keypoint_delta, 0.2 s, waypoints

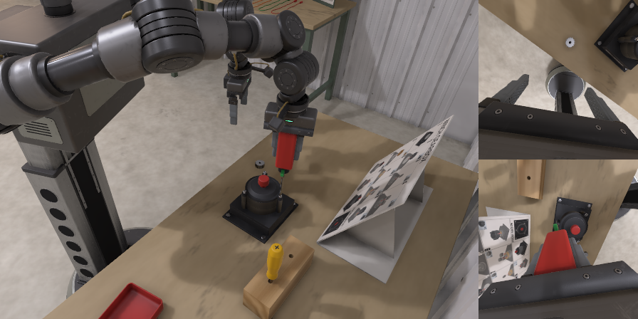R 122 525 646, 1 100 0, -96 1 26, 42. L 9 583 924, 0 100 0, -26 0 -96, 110. Base. Camera 1616, 1 65 76, 100 -2 0

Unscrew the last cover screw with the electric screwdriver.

R502508499488500504506499499 L502501501499498497499501497 B500500500
